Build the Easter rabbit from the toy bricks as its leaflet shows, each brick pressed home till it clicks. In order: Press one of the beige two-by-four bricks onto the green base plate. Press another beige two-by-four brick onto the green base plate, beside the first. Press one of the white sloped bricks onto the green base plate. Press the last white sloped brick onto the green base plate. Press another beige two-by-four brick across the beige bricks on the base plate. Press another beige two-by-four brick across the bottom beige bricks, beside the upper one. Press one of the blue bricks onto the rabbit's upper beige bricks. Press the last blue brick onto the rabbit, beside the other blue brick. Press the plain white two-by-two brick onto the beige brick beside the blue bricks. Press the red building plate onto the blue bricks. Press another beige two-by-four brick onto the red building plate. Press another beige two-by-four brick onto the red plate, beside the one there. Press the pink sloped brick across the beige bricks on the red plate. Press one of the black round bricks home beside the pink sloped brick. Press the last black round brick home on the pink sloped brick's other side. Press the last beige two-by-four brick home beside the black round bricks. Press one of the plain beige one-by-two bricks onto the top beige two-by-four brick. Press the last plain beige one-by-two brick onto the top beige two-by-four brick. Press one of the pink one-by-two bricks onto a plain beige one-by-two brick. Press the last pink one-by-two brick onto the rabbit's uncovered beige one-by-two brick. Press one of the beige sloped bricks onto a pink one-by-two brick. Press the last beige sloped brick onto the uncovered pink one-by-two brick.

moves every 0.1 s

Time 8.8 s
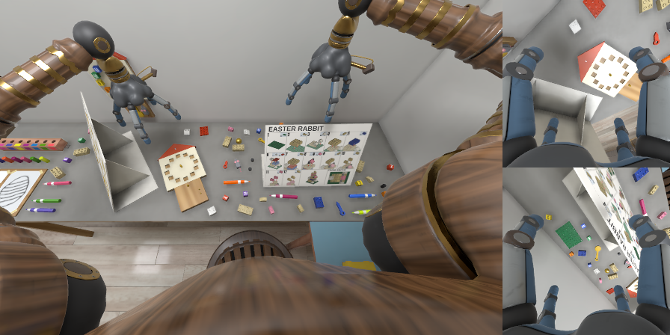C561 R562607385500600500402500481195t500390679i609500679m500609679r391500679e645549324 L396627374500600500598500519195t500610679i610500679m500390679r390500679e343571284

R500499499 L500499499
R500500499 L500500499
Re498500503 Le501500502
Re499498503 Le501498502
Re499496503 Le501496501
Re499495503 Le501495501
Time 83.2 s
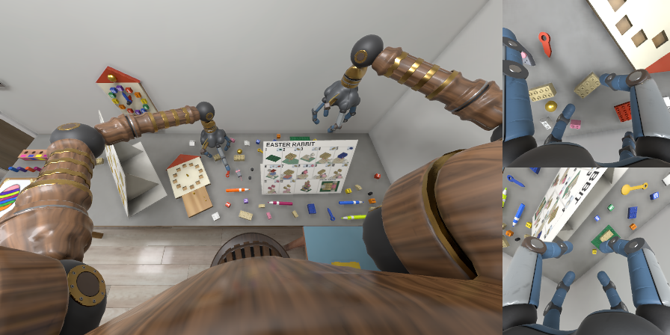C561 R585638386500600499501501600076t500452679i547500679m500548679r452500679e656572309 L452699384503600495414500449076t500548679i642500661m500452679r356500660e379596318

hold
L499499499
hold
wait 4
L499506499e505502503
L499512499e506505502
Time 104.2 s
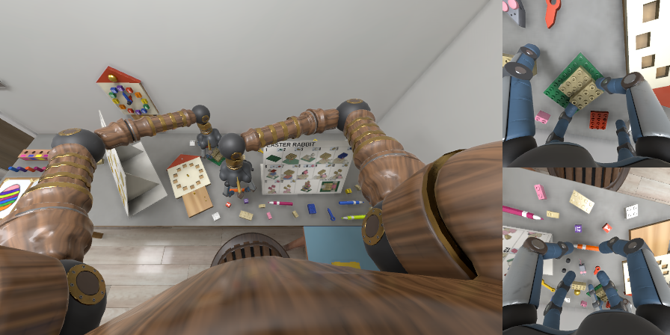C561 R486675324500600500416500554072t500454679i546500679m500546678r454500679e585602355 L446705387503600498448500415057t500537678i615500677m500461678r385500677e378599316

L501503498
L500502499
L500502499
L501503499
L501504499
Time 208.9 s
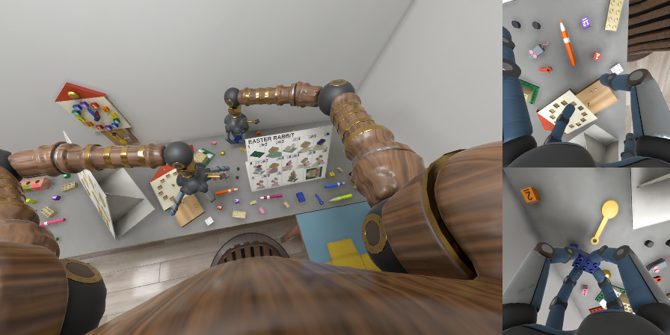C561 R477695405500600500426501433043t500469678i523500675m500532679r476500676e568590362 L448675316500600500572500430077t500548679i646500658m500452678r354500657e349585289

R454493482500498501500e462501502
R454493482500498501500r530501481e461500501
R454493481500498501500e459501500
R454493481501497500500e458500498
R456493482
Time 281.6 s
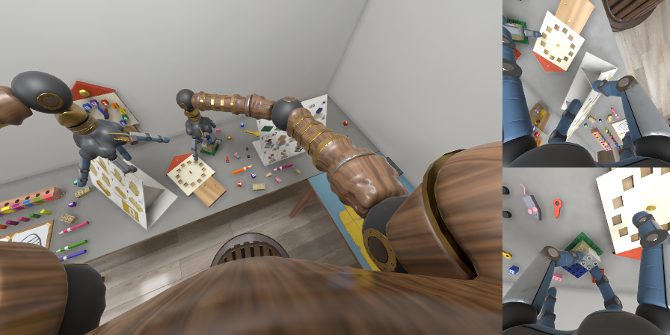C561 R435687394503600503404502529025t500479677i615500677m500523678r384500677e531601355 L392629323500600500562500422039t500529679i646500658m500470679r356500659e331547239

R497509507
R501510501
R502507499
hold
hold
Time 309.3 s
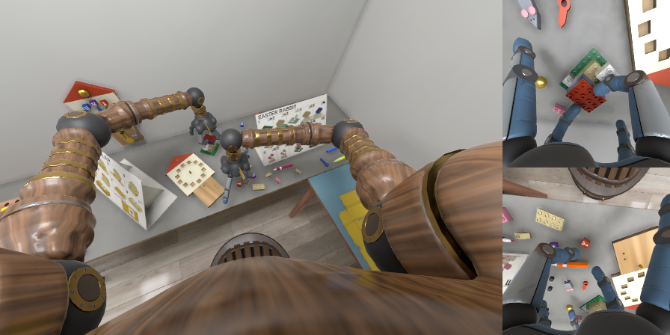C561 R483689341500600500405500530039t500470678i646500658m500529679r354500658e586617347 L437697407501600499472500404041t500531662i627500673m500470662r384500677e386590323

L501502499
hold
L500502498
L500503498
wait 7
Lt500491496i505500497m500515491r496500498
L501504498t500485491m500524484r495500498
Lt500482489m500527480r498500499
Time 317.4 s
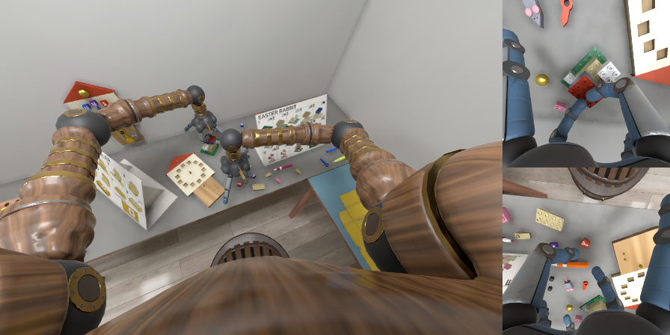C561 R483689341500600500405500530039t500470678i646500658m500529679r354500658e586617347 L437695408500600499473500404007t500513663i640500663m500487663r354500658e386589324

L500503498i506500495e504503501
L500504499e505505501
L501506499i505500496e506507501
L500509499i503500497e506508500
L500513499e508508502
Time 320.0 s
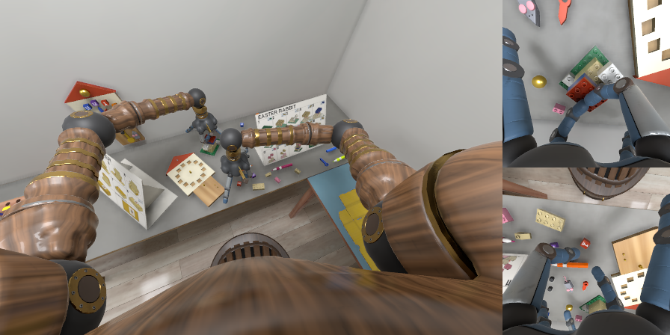C561 R482689343500600500405500530039t500470678i646500658m500529679r354500658e586617349 L436698410499600500473500404000t500509656i642500661m500493655r357500661e387591326

L500493498
L501494497r499500499
L501495496t500503502i501500499
L500494497t500502501i502500498m500498501r498500498
L500490499i503500497m500497501r496500496e502494502
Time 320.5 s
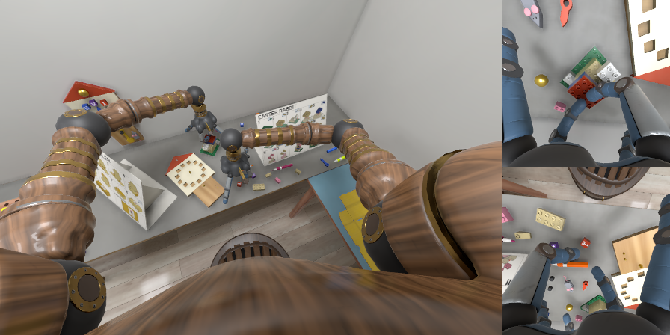C561 R483689341500600500405500530039t500470678i646500658m500529679r354500658e586617347 L437695408500600500473500404008t500514663i643500660m500487662r358500661e386589324

L500485499t500501500i503500497e500490502
L495480496r495500496
L488478491
L477481485
L469487480r499500499e472492482
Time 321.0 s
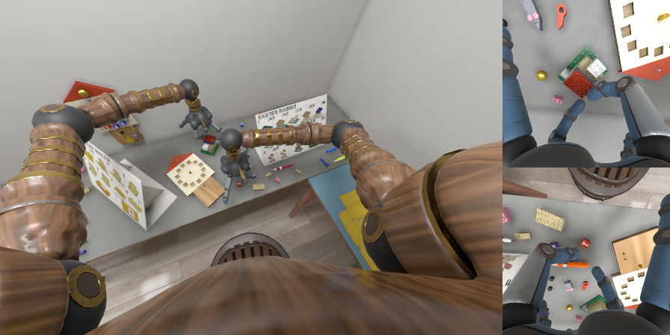C561 R482689341500600500405500530039t500470678i646500658m500529679r354500658e586617347 L431685404500600500473500404012t500515663i646500657m500484663r354500658e377582320

L465492478e472493481
L465494478e472495478
L469496480e476498479
L473497482e482498484
L477497485e486498487
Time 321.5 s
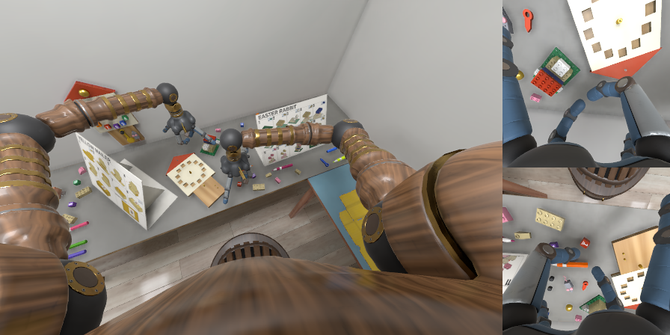C561 R483689341500600500405500530039t500470678i646500658m500529679r354500658e587617348 L414682393500600500473500404012t500515663i646500657m500484663r354500657e362579308

L480497487e488499488
L484498489e491501490
L488498491500500500500e493500492
L494499495
L499499498
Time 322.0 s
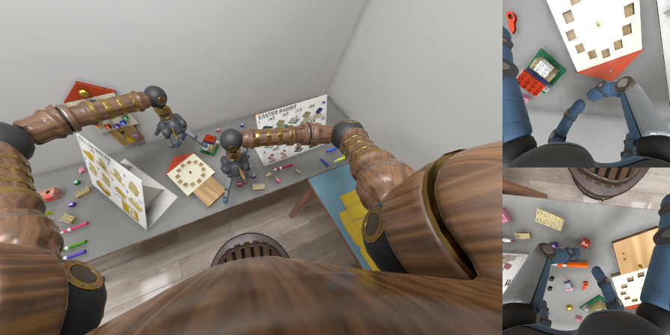C561 R483689342500600500405500530039t500470678i646500658m500529679r354500658e587617348 L405682388500600500473500404012t500515663i646500657m500484663r354500657e356577302

hold
hold
hold
hold
Lt500504504i498500502m500496503r502500502
Lt500524515i490500508m500476514r510500508
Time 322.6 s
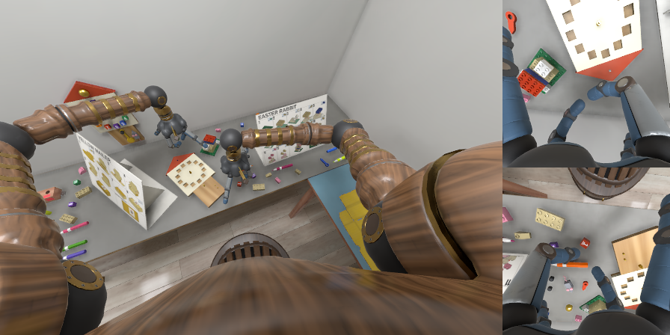C561 R483689341500600500405500530039t500470678i646500658m500529679r354500658e587617348 L405682388500600500473500404017t500518666i645500658m501482665r355500658e356577302

Lt500554521i477500516m500442521r523500516
Lt500574513i470500518m499420513r531500518
Lt500560502i474500513m499437501r526500513
Lt500541495m500460494
Lt500519495
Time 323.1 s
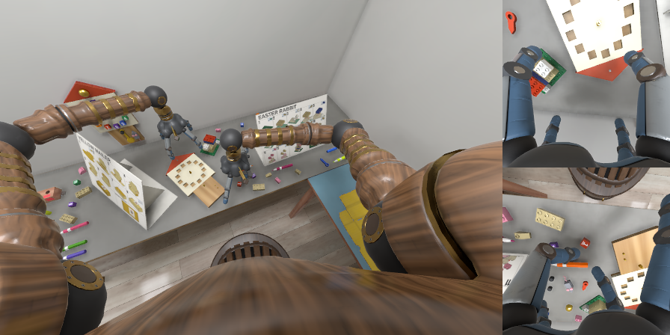C561 R483689341500600500405500530039t500470678i646500658m500529679r354500658e587617348 L405682388500600500473500404191t500606681i611500678m500395680r389500678e356577302

Lt500508497i498500501
Lm500497499
L501494499t500490500i493500501m500505500r506500501
L501484499500501500500t500486500i487500500m500511499r512500500
L497474498500502500500i488500500m500511500r512500500
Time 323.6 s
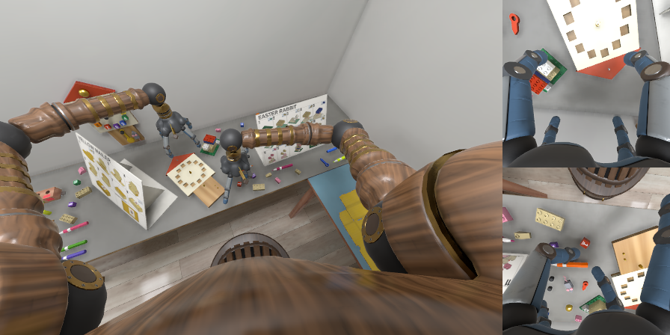C561 R483689341500600500405500530039t500470678i646500658m500529679r354500658e587617347 L405677388500600500472500404178t500598679i600500679m500400679r399500679e356576301

L491468495500503500500t500494499i489500499m500510499r510500499e494482496
L481466490500505500500t500496500i489500500m500511500r511500500e488479488
L471466485500508500500t500496500i488500500m500511500r511500500e483480480
L464467482500509500500t500494500i488500500m500512500r512500500e481482475
L461468481499509500500t500493500i488500500m500512500r511500500e481484473
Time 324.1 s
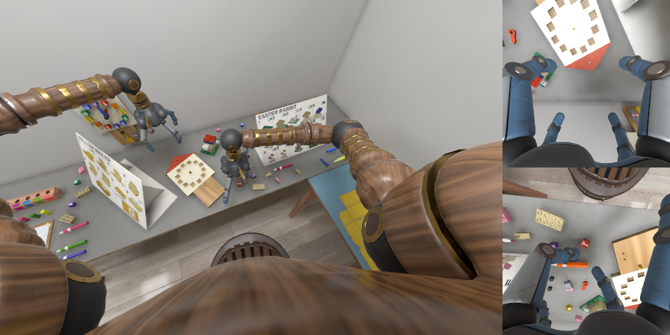C561 R483689342500600500405500530039t500470678i646500658m500529679r354500658e587618348 L391659381500600500459500409153t500589679i582500679m500417679r416500679e347564291

L460470480499509500500t500492500i488500500m500512500r512500500e483484472
L459471480500509500500t500492500i488500500m500512500r512500500e484484471
L459471480499509500500t500491500i488500500m500512500r512500500e486486472
L459470480499509500500t500491500i488500500m500512500r512500500e488486473
L459473479500509500500t500491500i488500500m500512500r512500500e489487472
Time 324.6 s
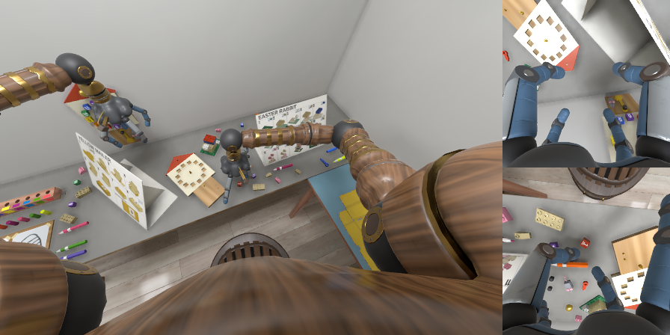C561 R483689342500600500405500530039t500470678i646500658m500529679r354500658e587617348 L367643370501600500443500418121t500575679i564500679m500435679r434500679e338555272

L459473479500509500500t500491500i488500500m500512500r512500500e491487474
L458473479499509501500t500489500i488500500m500512500r512500500e492490474
L458475479499509501500t500488500i488500500m500512500r512500500e493491475
L457478479500509500500t500488500i494500500m500511500r511500500e494492476
L455482477500509500500t500488500i495500500m500505500r505500500e495494477
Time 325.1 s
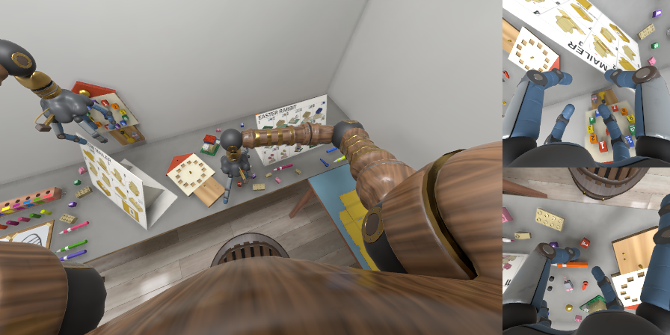C561 R483689342500600500405500530039t500470678i646500658m500529679r354500658e587617348 L343630358501600500429501429086t500558679i549500679m500452679r452500679e333548255

L455489476500509501500t500488500i496500500m500504500r504500500e495500477
L455500476500508501500t500499500i498500500e495506479
L456512476499506501500t500496498i490500497m500511497r511500497e496510484
L458522478499503501500t500498500i499500500m500501500r501500500e497513487
L460527479500501500500t500496500e497517487
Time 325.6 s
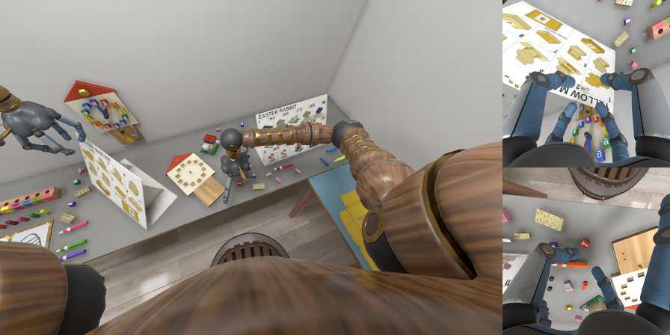C561 R483688342500600500405500530039t500470678i646500658m500529679r354500658e587617348 L318635345501600500421500438071t500549678i543500678m500458678r458500678e331550243

L461528480t500497501
L462529480i497500499m500502499r502500499
L462530480t500492497i487500495m500513495r513500495e498521496
L462531481t500499500i499500500m500501500r502500500e500519498
L463532481i505500502m500495502r495500502e500519500
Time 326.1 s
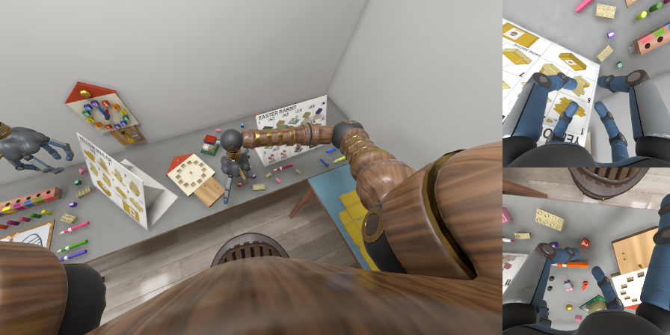C561 R483690342500600500405500530039t500470678i646500658m500529679r354500658e587617348 L296654334502600500421501438063t500544678i539500677m500461677r461500677e330562237

L465535482
L466535484
L471538485
L477538488i501500500e503525510
L485537492e504522510
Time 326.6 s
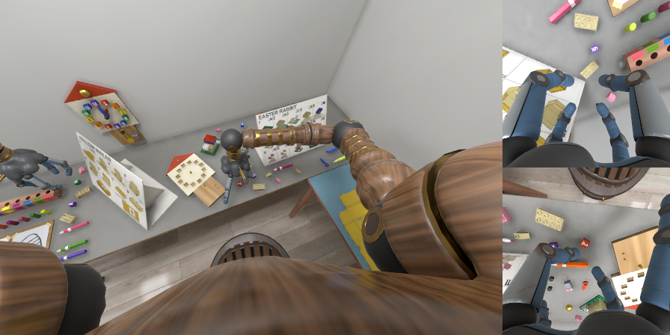C561 R483689342500600500405500530039t500470678i646500658m500529679r354500658e588617348 L279675326502600500422501438070t500545679i545500679m500455679r455500679e331575239

L493535496e504521512
L498532499
L501528499
L502522499
L502518500
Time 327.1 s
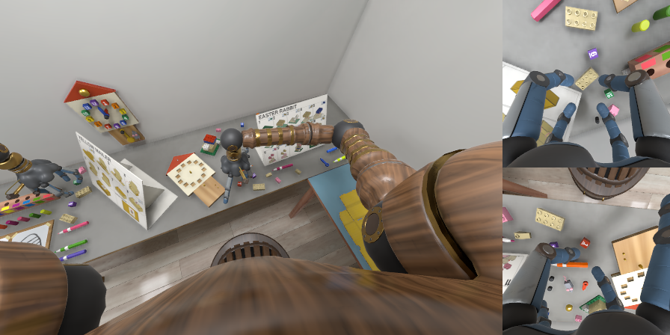C561 R483689342500600500405500530039t500470678i646500658m500529679r354500658e588617348 L278691325501600500422501438070t500545679i545500679m500455679r455500679e333586242

L501511500
hold
hold
L502498499
hold
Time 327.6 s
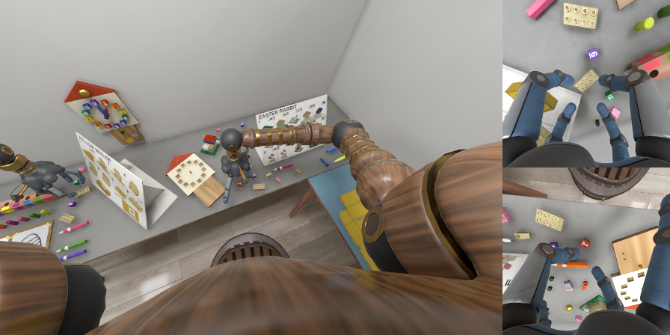C561 R483689342500600500405500530039t500470678i646500658m500529679r354500658e587617348 L278693325501600500422500438070t500545679i545500679m500455679r455500679e333588243

hold
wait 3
L501506499500502501500
L501514499500503501500
L501520499500504500500e505512512
L501522499500504500500e506512513
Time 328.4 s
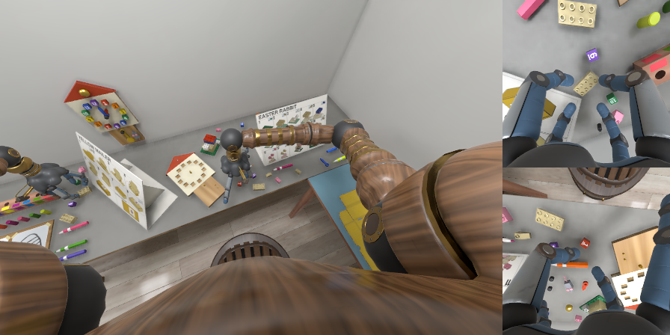C561 R483689342500600500405500530039t500470678i646500658m500529679r354500658e587617348 L278699325500600500419500441070t500545679i545500679m500455679r455500679e334591245

L502520499
L502516500
L501513499
L501509499
L501504499
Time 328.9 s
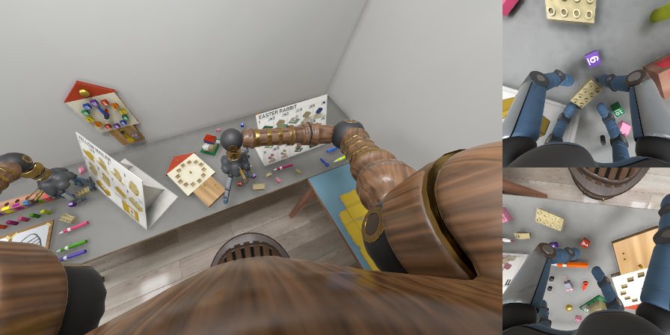C561 R483689342500600500405500530039t500470678i646500658m500529679r354500658e588617348 L278709325500600499418500443070t500545679i545500679m500455679r455500679e336597248

hold
hold
Lt500498500i497500500m500503500r503500500
Lt500492500i492500500m500509500r509500500
Lt500488500i488500500m500512500r513500500
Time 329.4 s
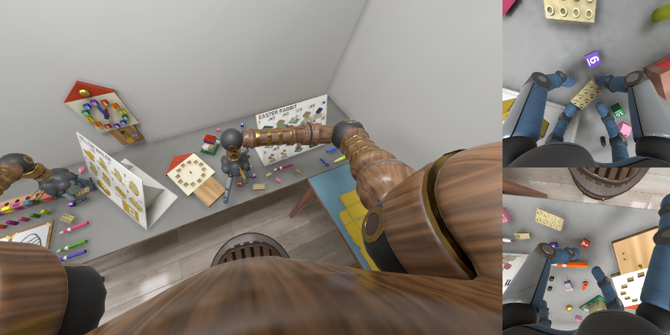C561 R483689342500600500405500530039t500470678i646500658m500529679r354500658e587617348 L278709325500600499418500443061t500541679i540500679m500460679r460500679e336597249

Lt500488500i488500500m500513500r513500500
Lt500501500i487500500m500500499r513500500
Li487500500r513500500
Lt500498498m500505497r509500499
Lt500483494i488500492m500522492r513500492
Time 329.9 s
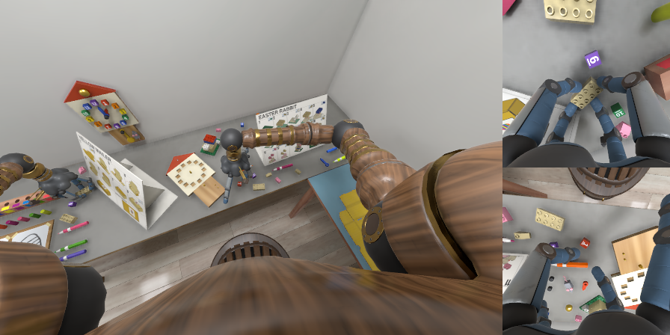C561 R483689342500600500405500530039t500470678i646500658m500529679r354500658e587617348 L278709325500600499418500443060t500540679i524500680m500461679r476500680e336597249

Lt500472488i476500482m500537483r525500482
Lt500466483i466500473m500546474r534500473
Li468500477r533500476
L502500499
L501501500m499545475
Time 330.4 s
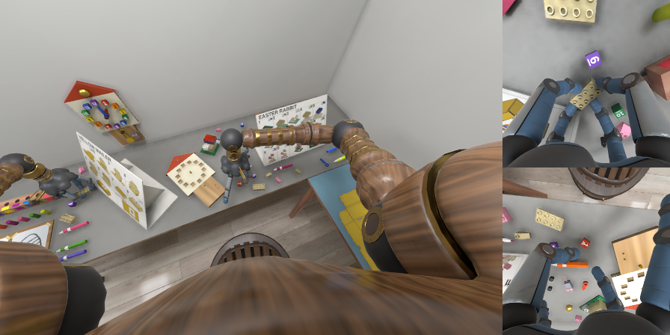C561 R483689342500600500405500530039t500470678i646500658m500529679r354500658e587617348 L278709325500600499418500443056t500538679i523500677m501462679r478500677e336597249

L501500500
hold
hold
Lr531501478
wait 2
L502498499
L502495499
L501489499
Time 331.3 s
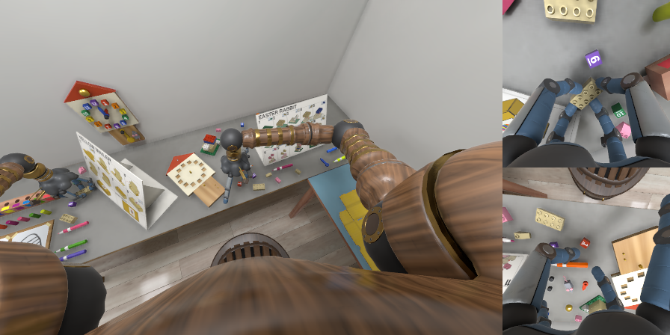C561 R483689342500600500405500530039t500470678i646500658m500529679r354500658e587617348 L278709325500600499418500443056t500538679i523499677m501462679r478500677e336597248

L501482499
L505475500e496485494
L510469501e494482492
L517464503e494480489
L524460505e494477487
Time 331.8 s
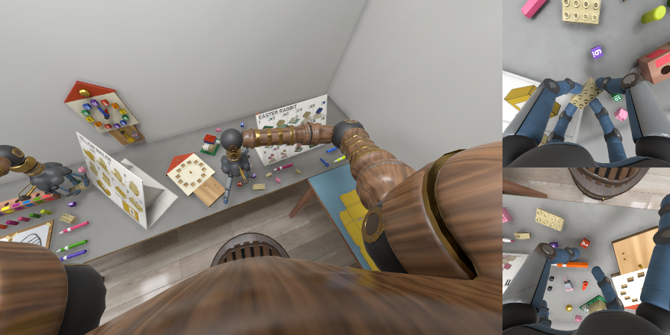C561 R483689342500600500405500530039t500470678i646500658m500529679r354500658e588617348 L282695326499600500418499443056t500538679i523499677m501462679r478500677e333588242

L528457506e494475490
L531457507e495475493
L533457508e496477495
L533457508t500467483i469501478m498546474r531502478e497477497
L533457508e498478499
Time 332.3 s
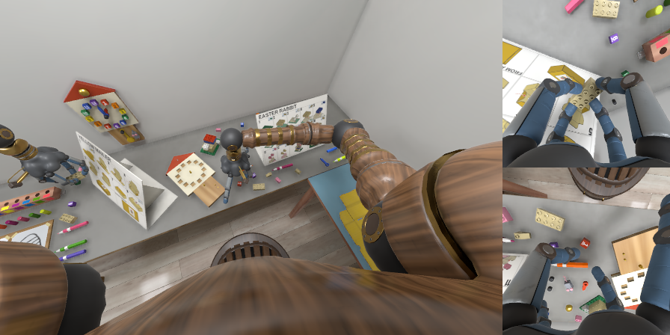C561 R483689342500600500405500530039t500470678i646500658m500529679r354500658e587617348 L299672331499600500418499443056t500538679i523499677m501462679r478500677e330572235

L533457509e499476501
L533458508e499476503
L533458509
L534458510500500499500
L535458512e501479510
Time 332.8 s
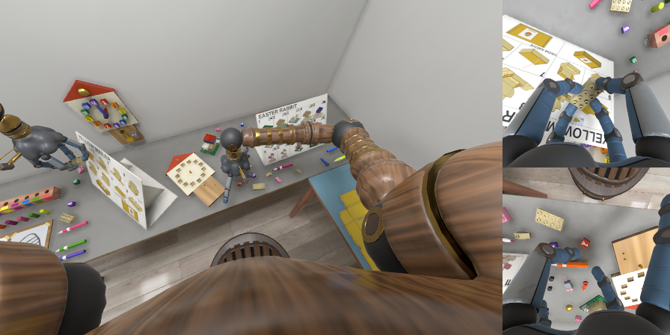C561 R483688342500600500405500530039t500470678i646500658m500529679r354500658e587617348 L316648336499600500418499443056t500538679i523499677m501462679r478500677e330558234

L535460514e502479514
L535463517e503481519
L537471522e504487525
L538479527500499499500e505491532
L541495529500496499500e505500534
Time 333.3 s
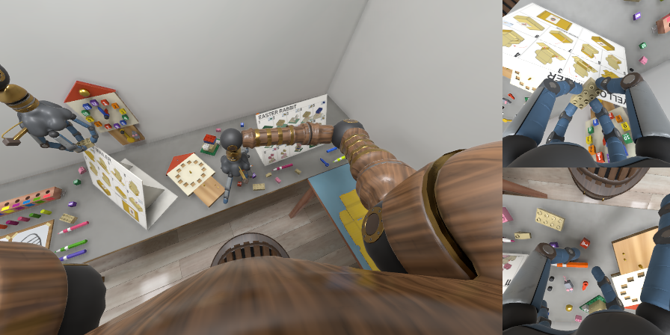C561 R483689342500600500405500530039t500470678i646500658m500529679r354500658e587617348 L336632348500600500419500442056t500538679i523499677m501462679r478500677e331549244

L542507528500494500500e506506537
L543516526500493500500e507509537
L543519524500492500500e508512536
L543521522500492500500i470502479e509514535
L542523522501493500500e510516534
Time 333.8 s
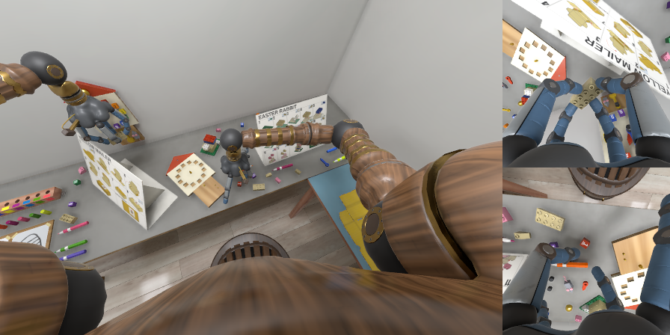C561 R483689342500600500405500530039t500470678i646500658m500529679r354500658e587617348 L359641363500600499428499431056t500538679i523500677m501462679r478500677e335553263

L542523522501493500500e512515535
L542524521500492500500e514516536
L541523522501492500500e516519537
L542524522501492500500e518519537
L542523522501492500500e520517536
